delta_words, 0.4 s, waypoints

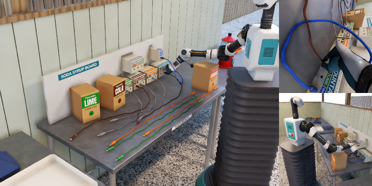R 254 992 2390, -40 76 51, -63 17 -76, 0, tips 15 35 125, 16 53 126, 6 43 71, -10 40 63, -21 40 57. Base. Camera 1053, 0 44 90, 100 -1 0

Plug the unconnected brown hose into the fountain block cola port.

R left 5 up 3 away 5 tipaway 0 open 1t502519494i503484494m500500496r500500496l500500497 B500500500
